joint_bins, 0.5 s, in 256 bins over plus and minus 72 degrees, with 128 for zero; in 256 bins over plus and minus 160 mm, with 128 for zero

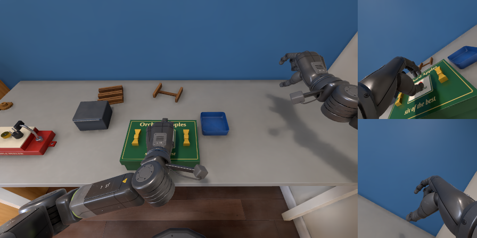R joints 60 75 -63 108 -11 -25 93, 599 -361 261, 78 8 -62, 62 6 79, 46, tips 15 -7 124, 21 68 125, 5 41 64, -10 38 59, -22 37 54. L joints 34 22 -68 131 -29 -94 64, 421 33 122, 57 -1 -82, -82 0 -57, 24, tips 15 -28 124, 24 -66 125, 6 -67 125, -10 -41 66, -21 -39 60. Torso joints 284. Base. Head 0 46. Camera 95 -2 572, 66 0 -75, 0 -100 0

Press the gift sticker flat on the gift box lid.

128 128 128 128 128 128 128 122 128 128 128 128 128 128 128 128 128 128 128 128 128 128 128 130 127 130 130 130 125 125 64 128 128 128 128 128 128 128 128 128 128 128 128 128 128 128 128 128 128 128 128 128
